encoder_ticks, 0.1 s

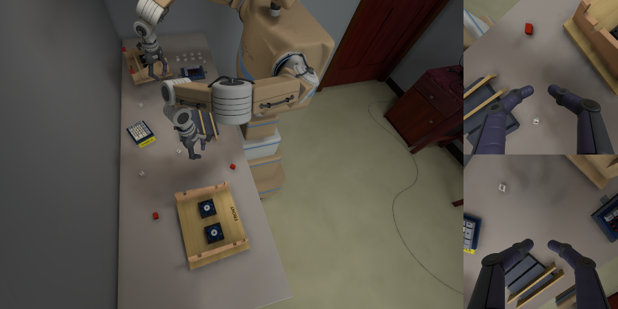R joints 115 3 -124 67 -71 34 -71, 475 -162 162, -1 -4 -100, -72 -69 4, 21, tips 0 -19 146, 0 18 147. L joints 114 28 -124 97 -73 28 30, 366 278 120, -22 4 -98, 55 83 -9, 21, tips 0 19 145, 0 -18 146. Torso joints 486. Base. Camera 392 740 841, -17 -50 -85, -97 26 4
3359,2078,634,2812,1241,2431,1239,21,0,-19,146,0,18,147,3350,2366,635,3151,1221,2364,2388,21,0,19,145,0,-18,146,486,0,0,2048

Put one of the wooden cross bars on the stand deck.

3358,2078,634,2813,1241,2431,1239,21,0,-19,146,0,19,146,3342,2327,679,3203,1247,2337,2387,21,0,19,146,0,-18,146,486,0,0,2048
